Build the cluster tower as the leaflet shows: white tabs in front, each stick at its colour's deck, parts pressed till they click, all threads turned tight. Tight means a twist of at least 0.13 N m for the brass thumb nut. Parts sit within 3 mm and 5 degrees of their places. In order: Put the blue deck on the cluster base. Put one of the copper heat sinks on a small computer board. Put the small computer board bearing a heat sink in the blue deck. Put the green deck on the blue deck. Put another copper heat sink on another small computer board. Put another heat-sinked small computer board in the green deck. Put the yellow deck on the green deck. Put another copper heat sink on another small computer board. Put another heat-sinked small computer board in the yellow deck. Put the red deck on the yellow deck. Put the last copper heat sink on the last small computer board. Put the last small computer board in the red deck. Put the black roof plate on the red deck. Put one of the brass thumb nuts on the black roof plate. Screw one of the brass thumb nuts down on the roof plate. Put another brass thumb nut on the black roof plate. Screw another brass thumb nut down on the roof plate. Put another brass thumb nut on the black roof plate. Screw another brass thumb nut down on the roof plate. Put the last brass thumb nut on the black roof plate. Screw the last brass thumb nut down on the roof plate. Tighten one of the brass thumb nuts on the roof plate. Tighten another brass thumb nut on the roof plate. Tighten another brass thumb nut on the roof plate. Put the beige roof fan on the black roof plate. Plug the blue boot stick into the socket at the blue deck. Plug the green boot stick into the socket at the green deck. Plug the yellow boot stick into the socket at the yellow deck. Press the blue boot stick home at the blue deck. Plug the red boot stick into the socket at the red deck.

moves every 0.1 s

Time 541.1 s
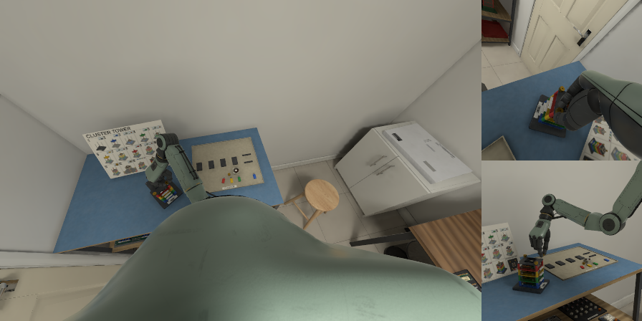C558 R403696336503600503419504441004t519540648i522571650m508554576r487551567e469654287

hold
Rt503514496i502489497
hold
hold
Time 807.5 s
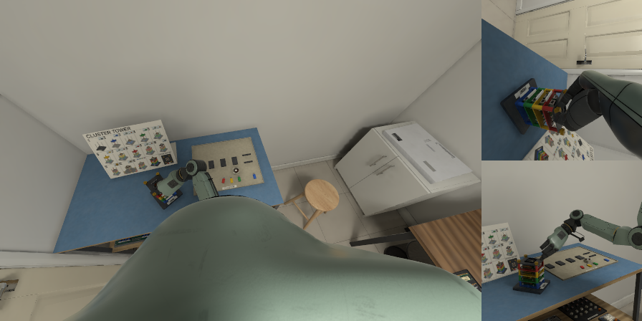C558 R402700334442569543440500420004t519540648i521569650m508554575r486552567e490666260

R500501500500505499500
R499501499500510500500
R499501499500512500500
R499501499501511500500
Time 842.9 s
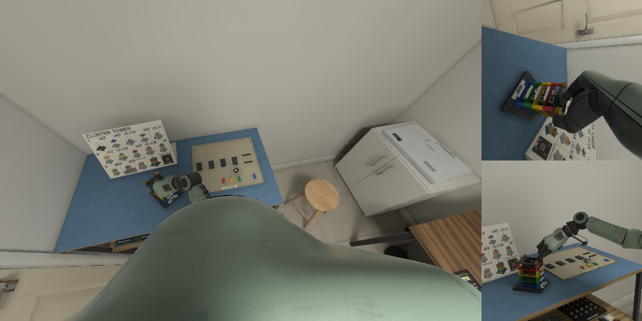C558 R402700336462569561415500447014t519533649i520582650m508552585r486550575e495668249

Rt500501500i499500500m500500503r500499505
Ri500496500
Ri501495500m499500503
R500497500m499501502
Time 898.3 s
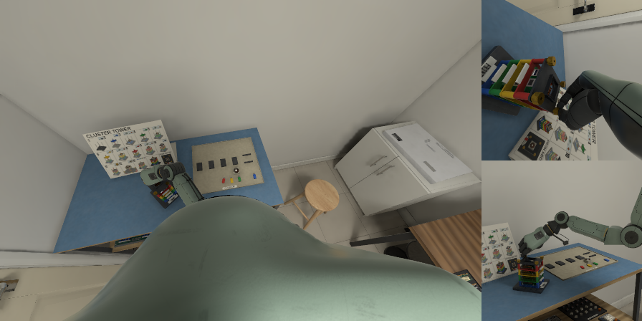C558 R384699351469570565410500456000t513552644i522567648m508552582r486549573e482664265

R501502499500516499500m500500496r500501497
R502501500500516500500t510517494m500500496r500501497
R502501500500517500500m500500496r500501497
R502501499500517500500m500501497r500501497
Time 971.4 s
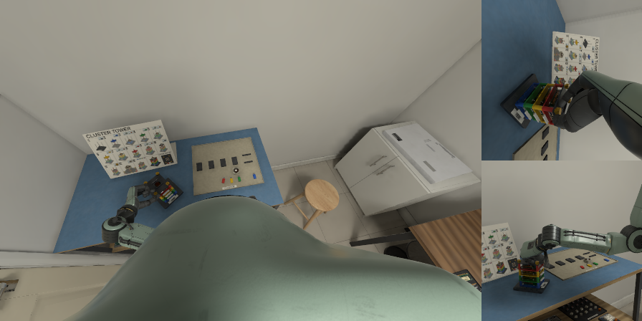C558 R389700322546569555424500564012t519535649i520578650m508552589r487548579e471664252

hold
hold
hold
hold
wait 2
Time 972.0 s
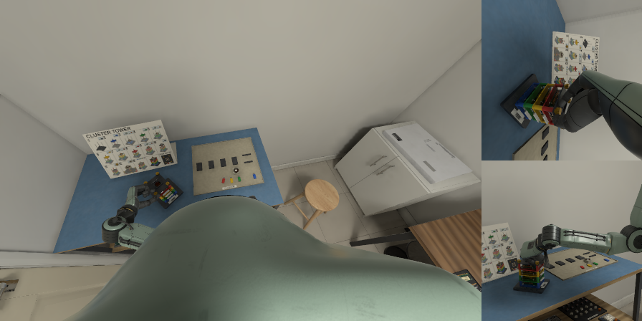C558 R389700322546569555424500564012t519535649i520578650m508552589r487548579e471664252

hold
hold
hold
hold
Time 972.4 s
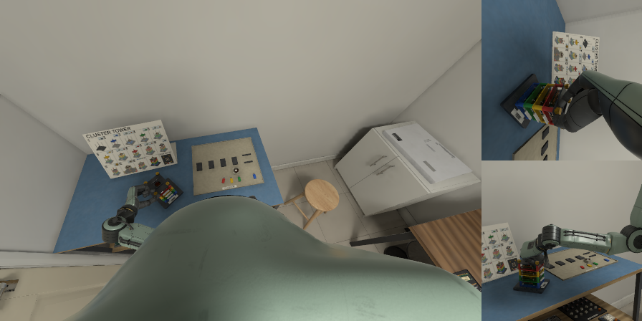C558 R389700322546569555424500564012t519535649i520578650m508552589r487548579e471664252

hold
hold
hold
hold
R501500500500499500500
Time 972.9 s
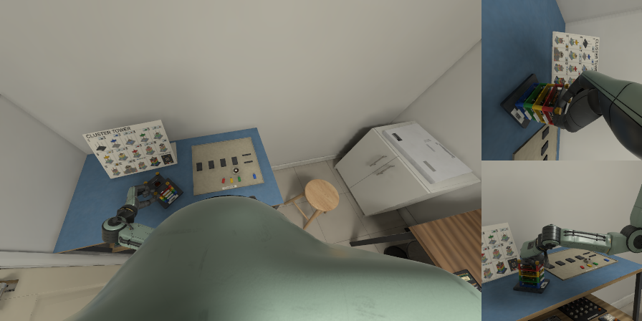C558 R389700322546569555424500564012t519535649i520578650m508552589r487548579e471664252

R502500499500492500500
R502500498500485500500
R504500497500482500500
R504500497500482501500
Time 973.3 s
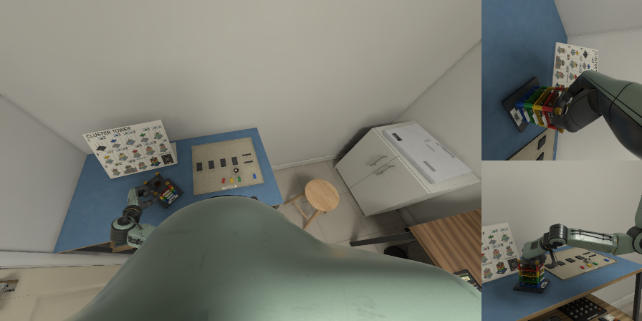C558 R390700321536569563413500549012t519535649i520578650m508552589r487548579e479666250

R503500499500481501500
R503500500500481500500
R503500500500482500500
R502500500500484500500
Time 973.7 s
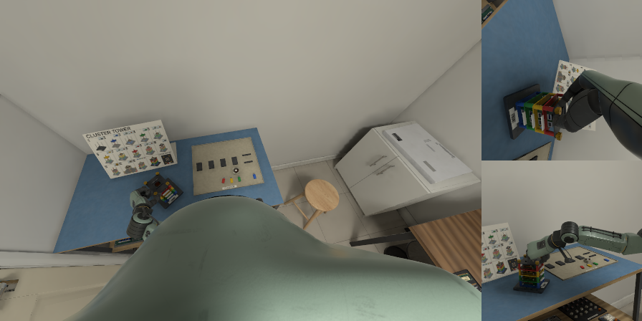C558 R390700321519570569403500526012t519535649i520578650m508552589r487548579e490667247

R502500500500490500500
hold
hold
R499500500t500502500i500497500
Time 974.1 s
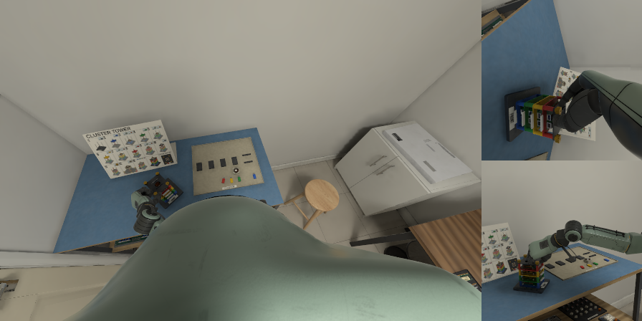C558 R390700321510570571401500514012t519535649i520578650m508552589r487548579e493668247

Rt501506500i501494500
Rt500506500i501494500
Rt500503500i501494500
Rt500500499i501494500
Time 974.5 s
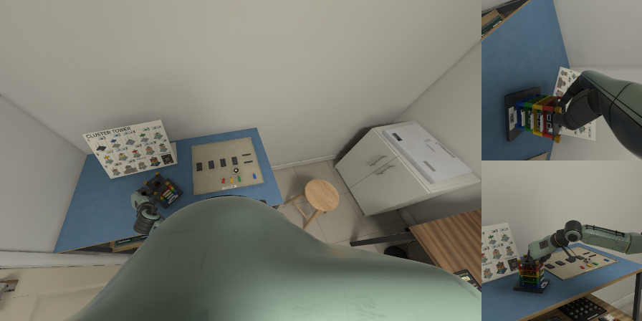C558 R390700321510570571401500514005t519538649i521573651m508552589r487548579e493668247

Rt501508498i501493498
Rt502520494i503483493m500500497r500501497
Rt503531489i504474488m500500496r500500496
R500500500500502500500t504533487i505472487
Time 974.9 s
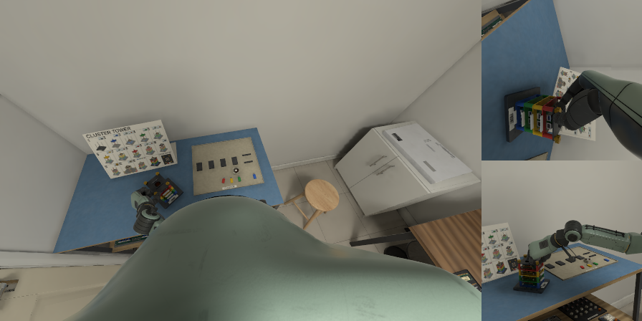C558 R390700321510570571401500514003t519540649i521570650m508553587r487549577e493668247

R499501500500508500500m500500496r500500497
R498500501500514500500m500500496r500500497
R497500501500518500500m500500496r500500497
R497500501500519500500m500500496r500501497
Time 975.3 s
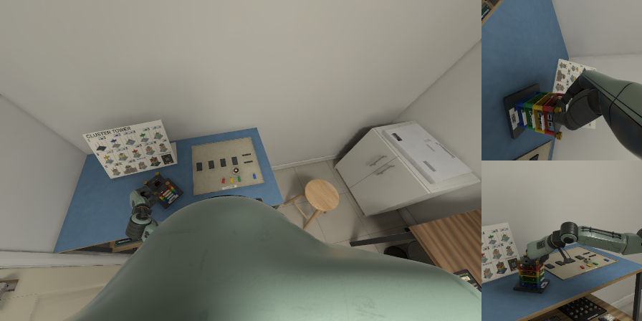C558 R390700321520570569404500528002t519540649i522570650m508553582r487548574e487667248

R498500502500519499500m500500496r500501497
R498501503500519499500
R499501503500519499500m500501497r500501497
R500501503499517500500
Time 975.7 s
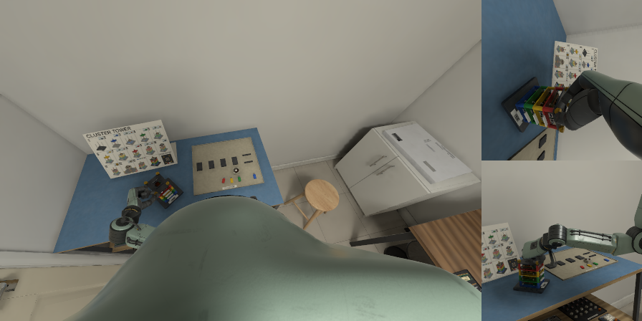C558 R389700321541569559418499557002t518540649i522569649m508553578r487550570e475665251

R501501503499510500500
R502500501500504499500t507532487i505474489m500500499r500502499
R502500500500501499500
hold
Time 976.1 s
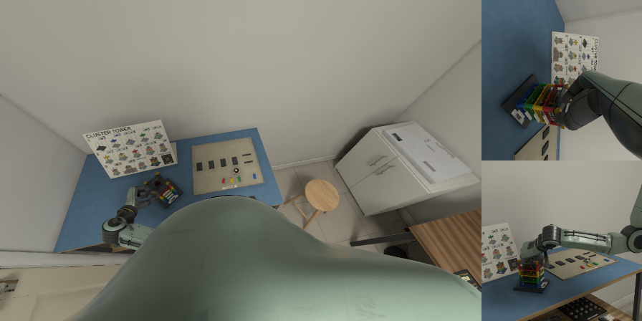C558 R389700321546570555424499565003t517540649i522569649m508554576r487551568e471664251

Rt506525491i504480492
Rt502509498i501493498
Rt500499500i500500499r500499500
Ri499500500
Rt500499500i500500499
Rt500499500
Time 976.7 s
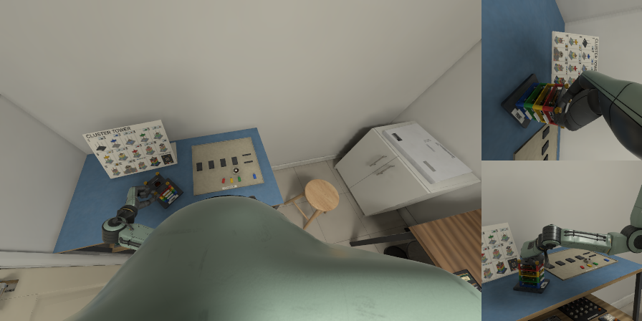C558 R390700322546570555424500565006t517538649i521572649m508554576r487551568e471664251

Rt500497500i500501500
R500500500t501495499i499505500m500499503r500499503
Rt502497500i499507501m500500505r500499506
Ri499507501m500497507r500499506
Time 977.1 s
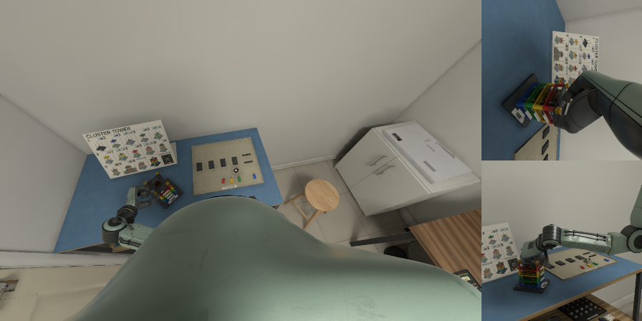C558 R389700322546570555424500565013t519534649i521578650m508553580r487550572e471664252

Ri500502500m500499508r500499507
Ri500499500m500501505r500499506
Rt500501500i500498500m499502504
Rm499500503r500499502
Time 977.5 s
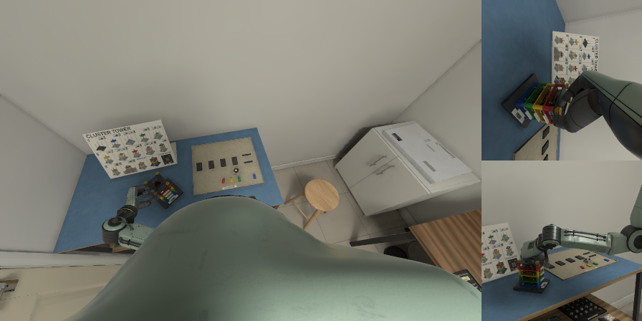C558 R389700322546570555424500565013t519534649i521579650m508553586r487549578e471664252

Rm500500503
R500498500m500500502r500500501
R499489501
R496481504
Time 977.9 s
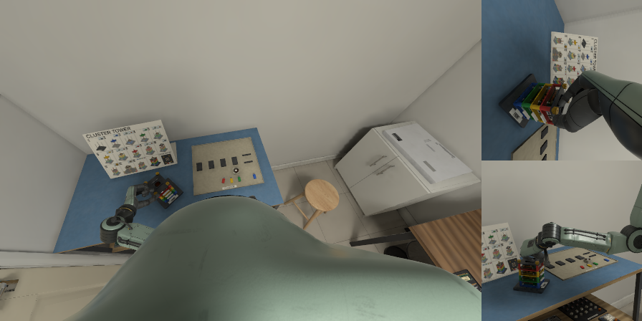C558 R389696322546570555424500565012t519534649i521578650m508552589r487549580e471664252

R486481512500499500500
R477487520500498500500
R471495524500498500500
R471503524500498500500
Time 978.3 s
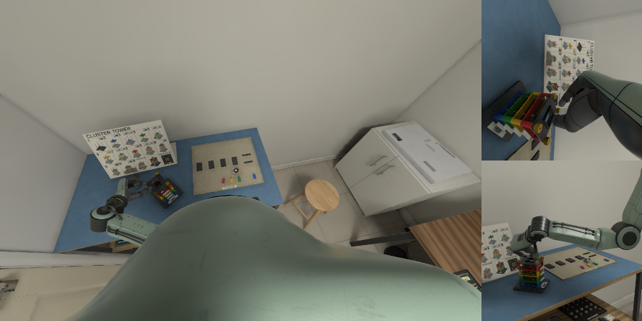C558 R380692329545570556423500563012t519535649i521578650m508552589r487549580e461660256

R475508520500498500500
R481509515500498500500
R490506508500498501500
R497502502
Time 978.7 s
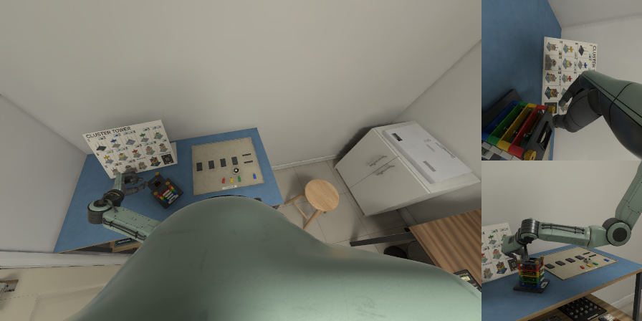C558 R372695336544569557421501561012t519535649i521578650m508552589r487549580e453656260

hold
hold
R500500500
hold
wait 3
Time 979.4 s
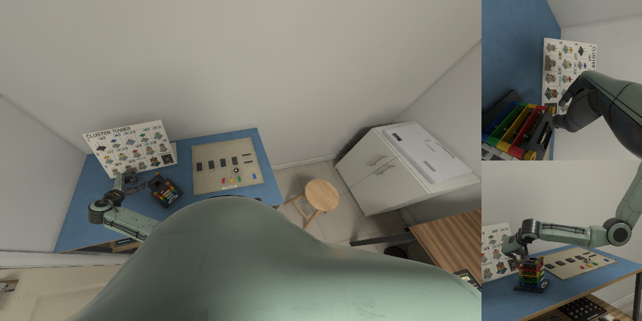C558 R372695336544570557421500561012t519535649i521578650m508552589r487549580e454657260

R501505500
R501509500
R501510501
R500509501501499500500
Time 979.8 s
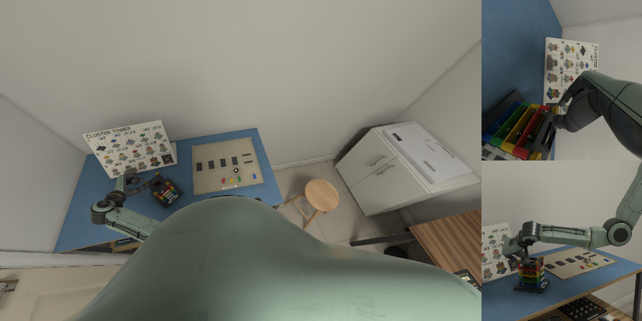C558 R372698336544570557421500561012t519535649i521578650m508552589r487549580e454657260

R500506500
hold
hold
Rt500503500i500498500
Rt500506500i500495500
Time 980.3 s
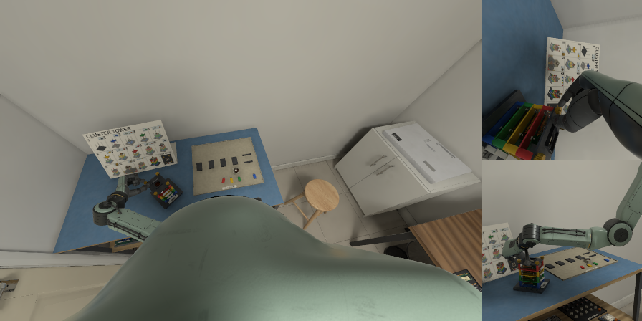C558 R372700336543569558420500560012t519535649i521578650m508552589r487549580e454657260

Rt500506500i500494500
Rt501506500i501494500
Rt501501499i501494500
Rt501508498i501493498
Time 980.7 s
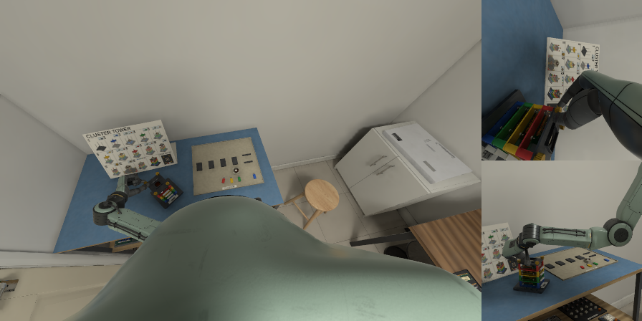C558 R372700336543569558420500560005t519539649i521572651m508552589r487549580e454657260

Rt502519494i503483494m500500497r500500497
Rt503530489i505474488m500500496r500500496
R500500500499501500500t503532487i505472487
R499500501499507500500t503532487i503471487m500500496r500500497
